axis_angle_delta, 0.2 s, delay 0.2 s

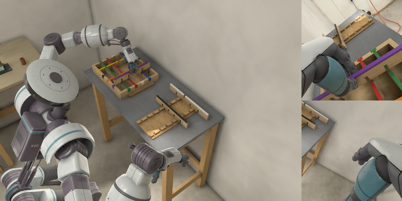R 377 -583 297, 0 0 -100, 100 0 0, 119, tips 21 -14 152, 30 130 154, 6 130 155. L 725 236 115, 3 -4 -100, 2 100 -4, 3, tips 22 -47 153, 33 -70 154, 10 -69 154. Base. Camera -40 -1067 1366, 40 57 -72, 81 -59 -2

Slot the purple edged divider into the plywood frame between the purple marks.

right position: 0.0 0.0 0.0; thumb: 0.0 0.0 0.0; index: 0.0 0.0 0.0
left position: -0.1 0.1 -1.1; rotation: -0.99 -0.09 0.07 0.5; gripper: 0.0; thumb: 0.2 -2.9 -1.2; index: -0.2 1.4 -0.6; middle: -0.2 1.5 -0.7
base: 0.0 0.0 0.0
